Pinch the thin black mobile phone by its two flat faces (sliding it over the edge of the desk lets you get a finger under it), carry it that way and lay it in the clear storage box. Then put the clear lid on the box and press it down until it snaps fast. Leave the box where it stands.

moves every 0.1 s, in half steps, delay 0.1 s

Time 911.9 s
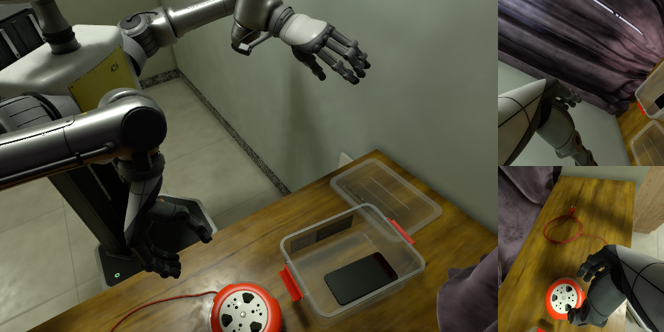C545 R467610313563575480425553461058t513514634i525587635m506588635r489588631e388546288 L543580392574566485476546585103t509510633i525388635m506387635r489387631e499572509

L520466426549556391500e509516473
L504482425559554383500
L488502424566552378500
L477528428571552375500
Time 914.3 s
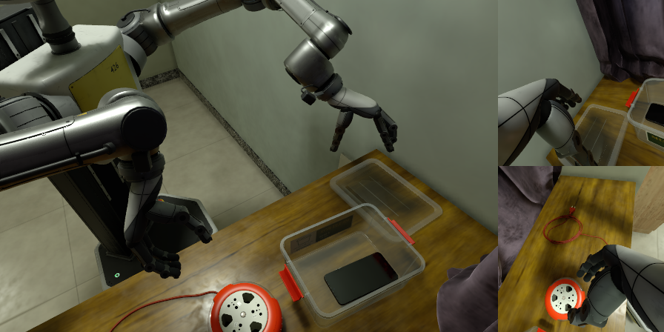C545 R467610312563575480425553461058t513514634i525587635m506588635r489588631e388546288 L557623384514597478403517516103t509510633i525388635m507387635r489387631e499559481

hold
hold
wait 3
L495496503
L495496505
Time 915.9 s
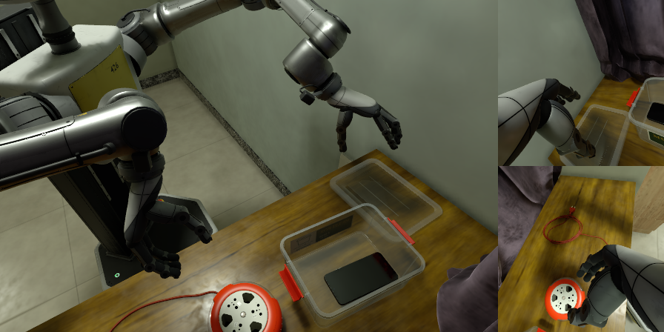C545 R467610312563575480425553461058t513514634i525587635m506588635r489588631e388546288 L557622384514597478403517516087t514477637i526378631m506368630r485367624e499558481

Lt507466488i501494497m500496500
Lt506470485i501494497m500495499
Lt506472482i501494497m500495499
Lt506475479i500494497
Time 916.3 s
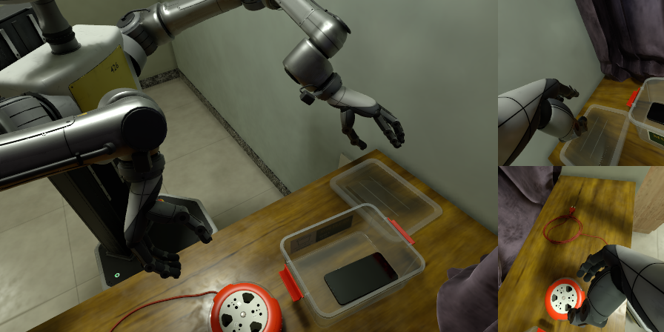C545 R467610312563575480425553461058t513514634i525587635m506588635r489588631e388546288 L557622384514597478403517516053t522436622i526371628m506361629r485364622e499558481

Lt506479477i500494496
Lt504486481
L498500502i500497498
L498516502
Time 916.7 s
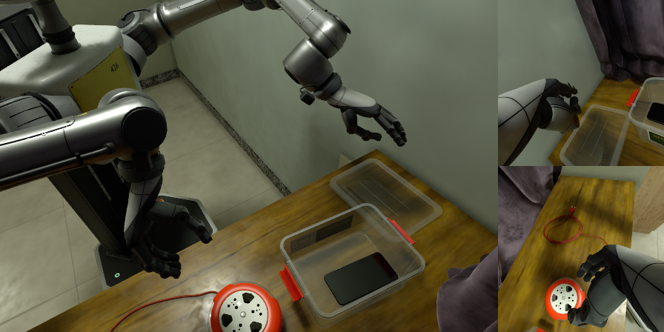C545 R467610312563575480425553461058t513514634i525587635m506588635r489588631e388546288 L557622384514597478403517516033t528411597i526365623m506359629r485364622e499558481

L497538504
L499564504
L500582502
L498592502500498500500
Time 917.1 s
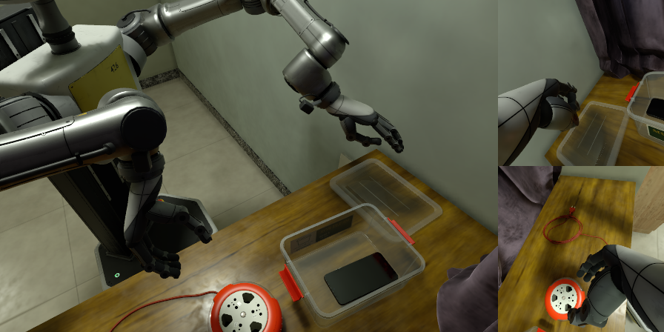C545 R467610312563575480425553461058t513514634i525587635m506588635r489588631e388546288 L557633384514597478403517516032t529410594i527364623m506359629r485364622e500564480

L497592504
L498590502
L499590504
L497584504
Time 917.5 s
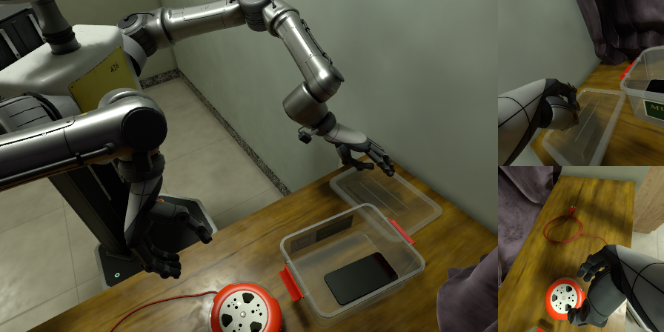C545 R467610312563575480425553461058t513514634i525587635m506588635r489588631e388546288 L557653384514597479403517516032t529410594i526364623m506359629r485364622e502575476

L497574504
L498556502
L500542502
L498532502
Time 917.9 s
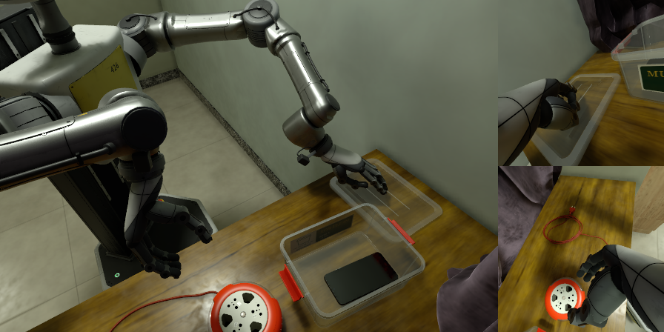C545 R467610312563575480425553461058t513514634i525587635m506588635r489588631e388546288 L557667384514597479403517516032t529410594i526364623m506359629r485364622e503582474

L495528505
L491518517m500502500
L485514528m500505502r500501501
L478510541m498509504r499504503
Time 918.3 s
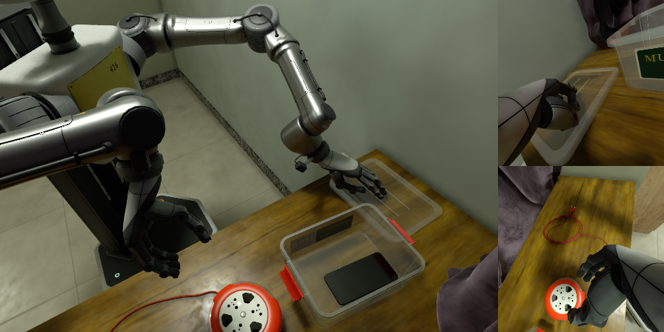C545 R467610312564575480425553461058t513514634i525587635m506588635r489588631e388546288 L556671385516596478403519516034t529410594i526364623m507354626r486361620e503585474

L470506549m495514508r497508505
L467506555m493514508r496511507
L467506555m492514507r495513508
L467510555m492514507r495512507
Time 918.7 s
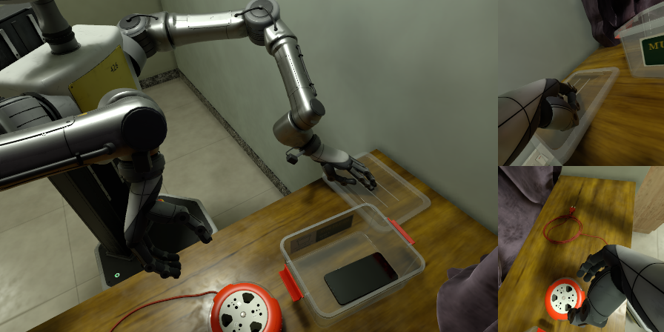C545 R467610313564575480425553461058t513514634i525587635m506588635r489588631e388546288 L551671395517596478404521516032t529410594i526364623m506357627r485363622e503583485

L470512553m493514507
L467512555m495513506r498508504
L467514555m497512506r501505502
L473514548m499511506r503502500
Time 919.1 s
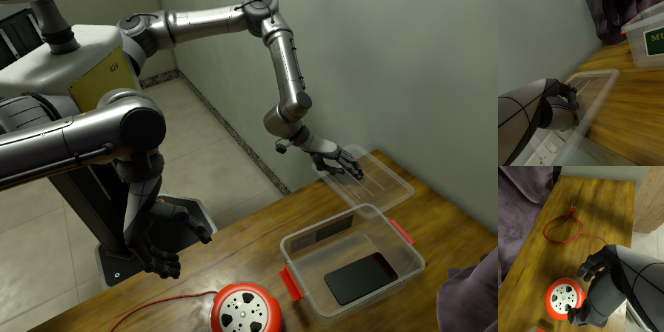C545 R467610312564575481425553461058t513514634i525587635m506588635r489588631e388546288 L545671405518596478404522517031t529410594i526364623m504359629r483366624e503581495

L479510537m501510505r505501499
L486498522m500511506r504499499
L494484511r502499499e497480504
L495474505m496511505r499497500e496472497
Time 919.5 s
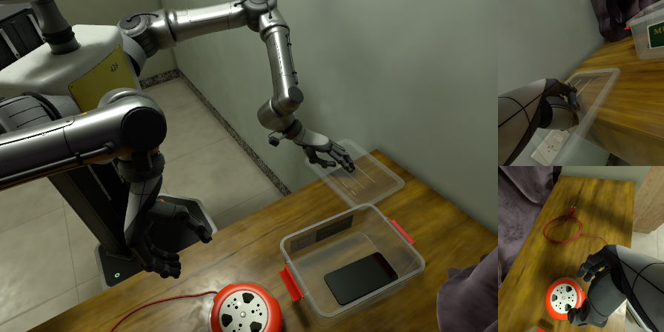C545 R467610313563575480425553461058t513514634i525587635m506588635r489588631e388546288 L542670410516596478403520516031t529410594i526364623m507360629r488365622e502579499

L495474503m496507502r497499500e498480502
L497480504m497497497e498486500
Lm501491495e500498500
L500498502m502491496
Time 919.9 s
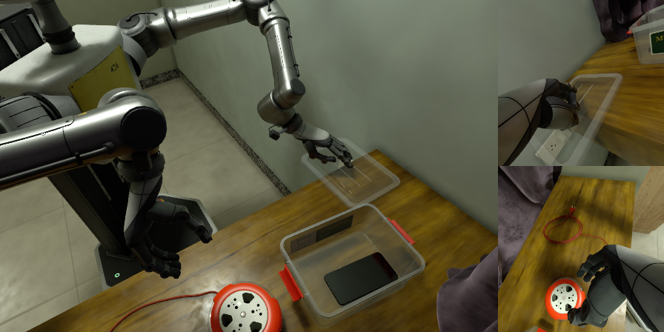C545 R467610312564575480425553461058t513514634i525587635m506588635r489588631e388546288 L541666411514597479403518516027t529410594i526364623m503368632r486363622e502575499

hold
Lm501498499
hold
L497492504496496501500t491539533i498530513m501531507r503527510
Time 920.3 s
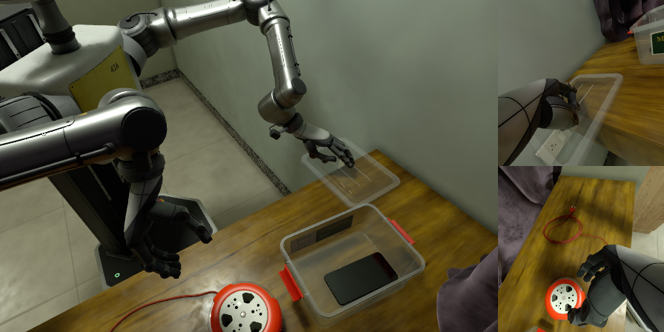C545 R467610312563575480425553461058t513514634i525587635m506588635r489588631e388546288 L541666411514597479403517516031t529410594i526364623m505359628r485363622e502576500

L493484505487490502500t486566540i498534512m501535507r503530510
L486472508477480502500i499532509m501532505r503529507
L482458511465468503500i500517502m501515501r501515501
L477452512454458506500i500511500m500510500r500511500
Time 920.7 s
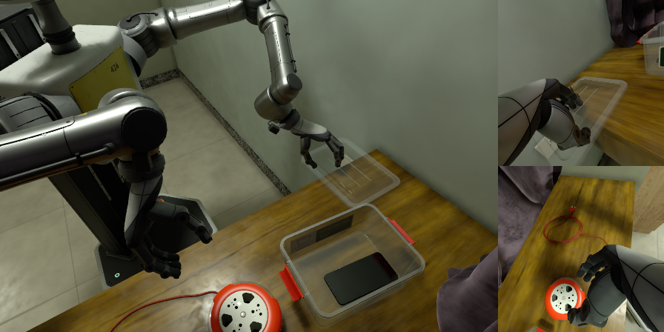C545 R467610312563575481425553461058t513514634i525587635m506588635r489588631e388546288 L539660411516592465401516498057t515472634i525401635m506396635r489397631e501577505

L475454514448452506500t499506500i500511500m500509500r500510500
L473464511444450508500t500503500i500511500m500510500r500511500e496536530
L475476512442448507500t500501500i500511500m500511500r500511500e499548518
L476486510442448507500t500502500i500511500m500511500r500511500e500556510
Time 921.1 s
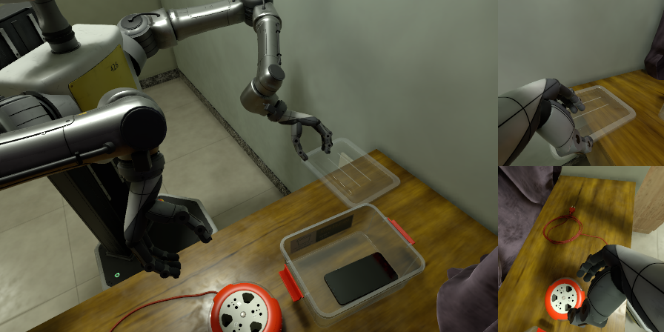C545 R467610313564575480425553461058t513514634i525587635m506588635r489588631e388546288 L535652413529574439409502459049t514477634i525415635m507409636r489410631e500584512

L474490507442448507500t500499500i500505500m500511500r500511500
L475488505442448507500i500505500m500511500r500505500
L475488505444448508500m500505500r500505500
L475492503444448508500t500501500i500501500m500501500r500504500
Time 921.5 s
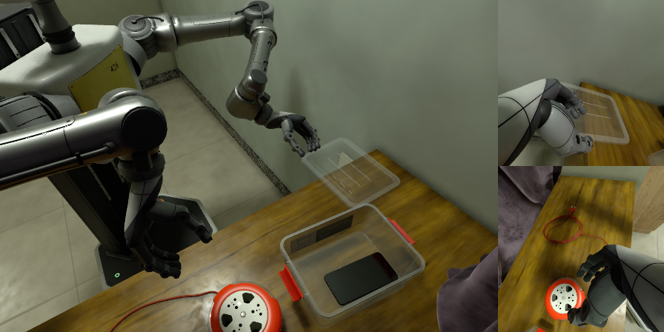C545 R467610313563575480425553461058t513514634i525587635m506588635r489588631e388546288 L531648414551548429431473433038t514476634i525422635m506421635r489419631e500597512

L475496503442448505500t500493499i500505499m500501499
L477504502442448505500t500501500i500501500m500502500r500501500e504542456
L478512500442448507500t500498500i500502500r500501500e511506441
L480514496444448508500t500492498i500505499m500504499e515488434
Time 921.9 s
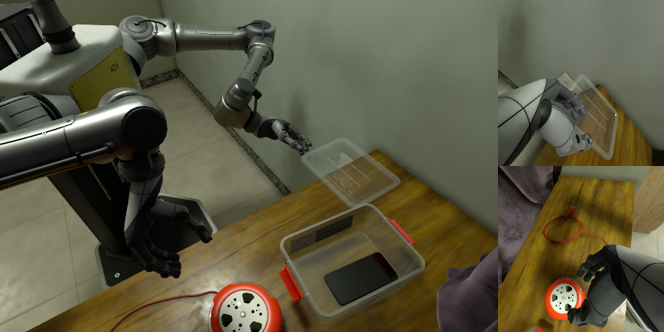C545 R467610313563575480425553461058t513514634i525587635m506588635r489588631e388546288 L527648414576522438461440430035t514475634i525424635m506423635r489422631e501606504

L482516497444448508500t500500501i500499500m500501500e512486435
L482514499444446508500e512482439
L482514499442446507500t499505501e508478436
L484520497444448508500e505482442
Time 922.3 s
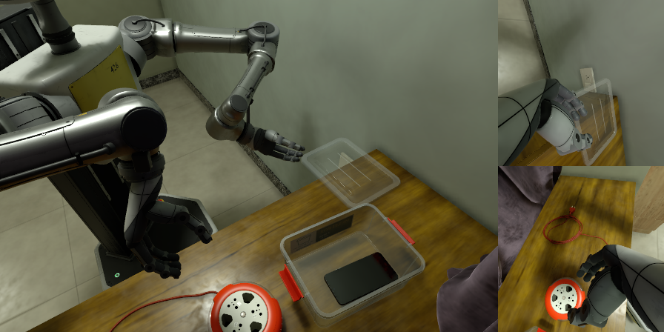C545 R467610312563575480425553461058t513514634i525587635m506588635r489588631e388546288 L524651415594506466489413452034t514474634i525424635m506424635r489423631e503602490

L489530496448452508500e503490454
L493548497449456509500e499502461
L496566497454458508500e497512463
L506566499462466505500e497510471
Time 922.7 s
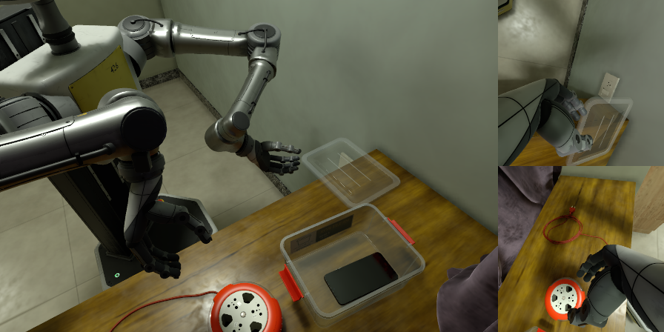C545 R467610312563575480425553461058t513514634i525587635m506588635r489588631e388546288 L523661415600505498504401486035t514475634i525424635m506424635r489423631e503602481

L520548502473478503500e499498484
L536528505483488503500e500492498
L546510507e502488511
L548500507e501492515
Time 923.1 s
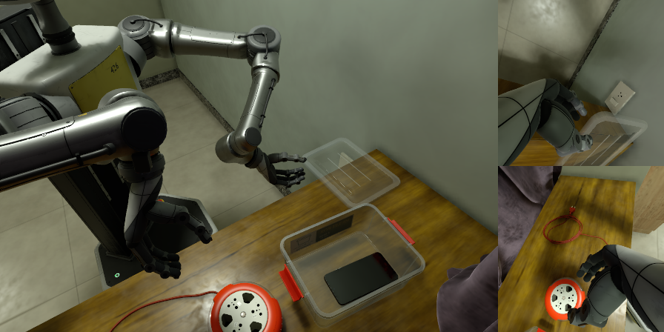C545 R467610312563575480425553461058t513514634i525587635m506588635r489588631e388546288 L530669415599506509506400501035t514475634i525424635m506424635r489423631e503601479

L540498505
L528498505
hold
hold
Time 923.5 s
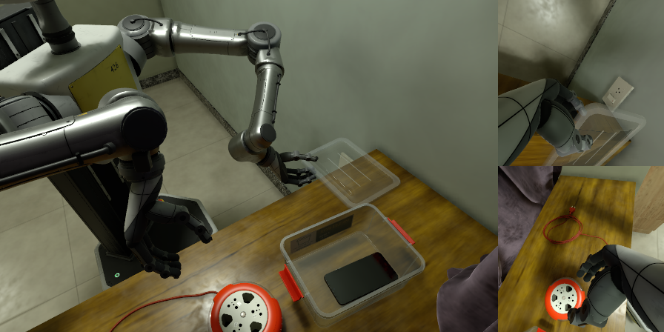C545 R467610312563575480425553461058t513514634i525587635m506588635r489588631e388546288 L536669416599507508507400500035t514475634i525424635m506424635r489423631e503600481

hold
Lt501496500i500503500m500503500r500503500
Lt501495500i500504500m500505500r500505500
Lt501495500i500504500m500505500r500505500
Lt501496500i500504500m500505500r500505500
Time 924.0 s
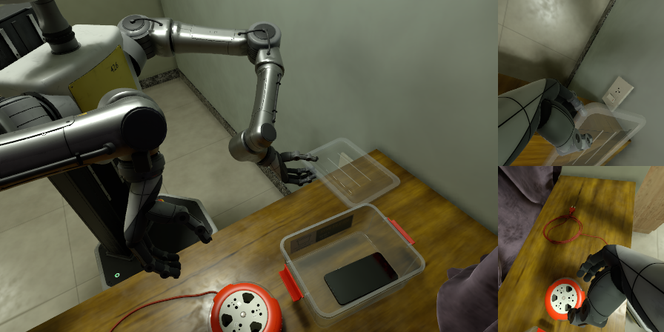C545 R467610312563575480425553461058t513514634i525587635m506588635r489588631e388546288 L536669416599507508507400500030t515472634i525426635m506426635r489426631e503600481

Lt501496500i500504500m500505500r500505500
Li500504500m500505500r500505500
Lt500497500i500504500m500505500r500505500
Lt501497500i500504500m500505500r500505500
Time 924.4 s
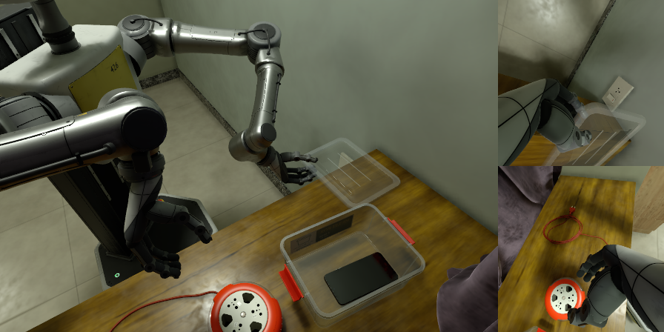C545 R467610312563575480425553461058t513514634i525587635m506588635r489588631e388546288 L536669416599507508507400500018t516467634i525431635m506433635r489433631e503600481

Lt501496500i500504500m500505500r500505500
Li500505500m500505500r500505500
Lt501496500i500505500m500505500r500505500
Lt501496500i500505500m500505500r500505500
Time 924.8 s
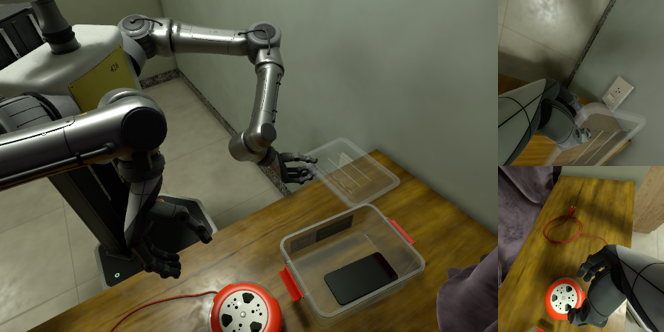C545 R467610312563575480425553461058t513514634i525587635m506588635r489588631e388546288 L536669416599507508507400500009t516463634i525437635m506439636r489439631e503600481

Li500505500m500505500r500505500
Li500505500
Lt500501500i500505500m500500499r500500499
Lt501487496i499505498m500504498r500503499
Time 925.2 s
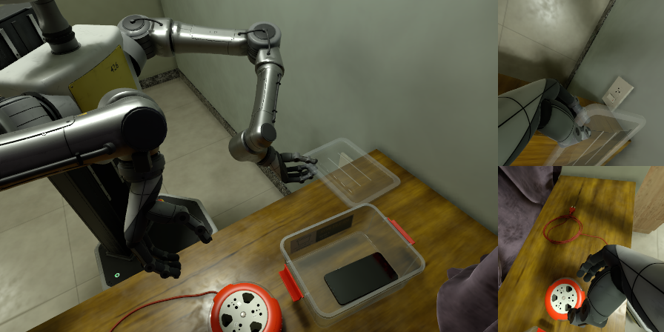C545 R467610312563575480425553461058t513514634i525587635m506588635r489588631e388546288 L536669416599507508507400500003t516462635i525442636m506443636r489443632e503600481

Lt503474489i497511494m500507496r500504498
Lt504465483i496516491m499510495
Lt504467484r500505498
Lt503469485i499519491m499511495
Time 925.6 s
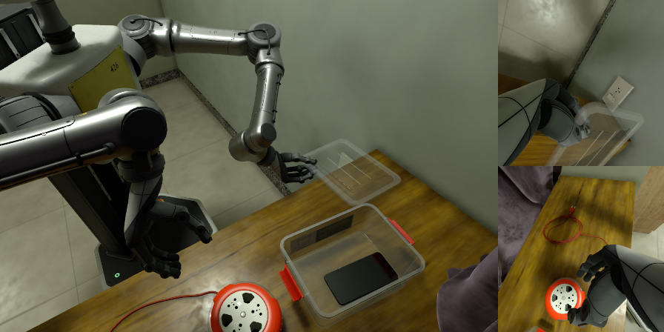C545 R467610312563575480425553461058t513514634i525587635m506588635r489588631e388546288 L536669416599507508507400500000t517458633i520442635m506444635r489445631e503600481

Lt503470486m500510495
Lt503470485i503521490
L500492502t503469485
L500480502t502469485i502520490
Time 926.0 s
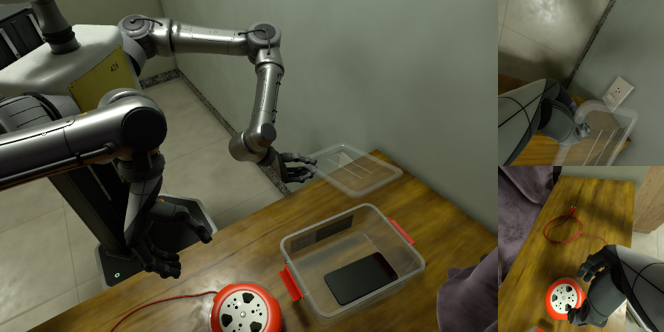C545 R467610312563575480425553461058t513514634i525587635m506588635r489588631e388546288 L536669416599507508507400500000t517458633i520442635m506445635r489447630e503600481

L500464502t502469485i500519491r500502499
L498450502t502469485r500503499
L498444502t502469485i498517492r500504498
L500442502t502468485
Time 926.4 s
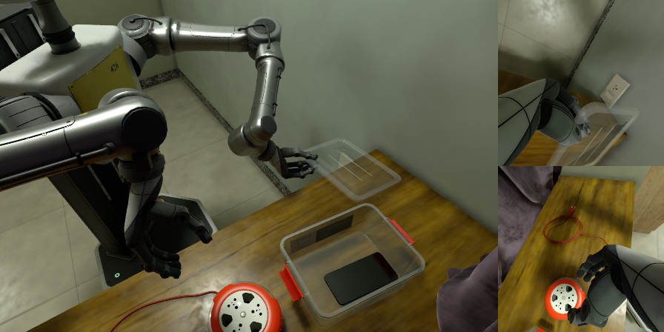C545 R467610312563575480425553461058t513514634i525587635m506588635r489588631e388546288 L536661416599507508507400500000t517459633i524443635m507444635r489446631e503594483

L500450502t502469485
L500464502t502468485
L500478502t502468485i497516492
Lt502468485
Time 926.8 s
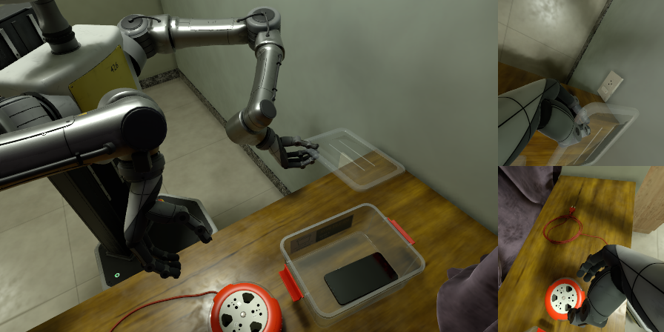C545 R467610312563575480425553461058t513514634i525587635m506588635r489588631e388546288 L536652416599507508507400500000t517459634i524443635m507444635r489446631e504589484

Lt501469485i498517492
Lt501469485i500519491
Lt501469485r500502499
L497488504t501469485i499518492
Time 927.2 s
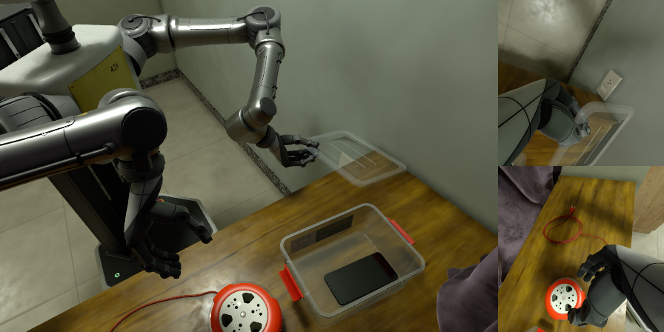C545 R467610312563575480425553461058t513514634i525587635m506588635r489588631e388546288 L536651416599507508507400500000t517459634i524443635m507444635r489446630e504589484

L494470509t501468484i496513494
L491444515t501467484i496510495r500505497e499464514
L488420520t501467484i496511495e496442520
L488404522t501467484i497513494
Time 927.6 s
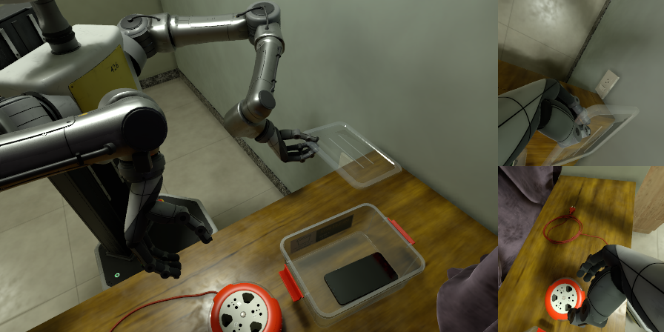C545 R467610312563575480425553461058t513514634i525587635m506588635r489588631e388546288 L535643418599507508507400500000t517459634i525444634m507444635r489446630e503581488

L486398520500502500500t501468484r500503499
L491404504500510500500t501468484i498515493
L499420484502524498500t501468484
L509446461504536499500t501468485r500504498
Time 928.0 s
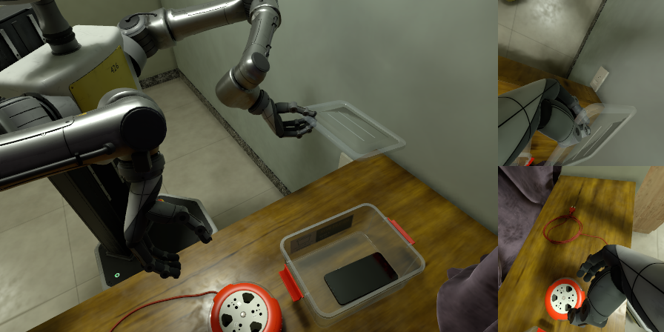C545 R467610313564575480425553461058t513514634i525587635m506588635r489588631e388547288 L533623419600508502508400500000t517459634i525443635m507444635r488446630e501570494

L516476448504540501500t501468485i497513494
L519494441502542500500t501468484
L520500439502544498500t501468484
L520500439502544498500t501468485i497514494r501504498e501504504
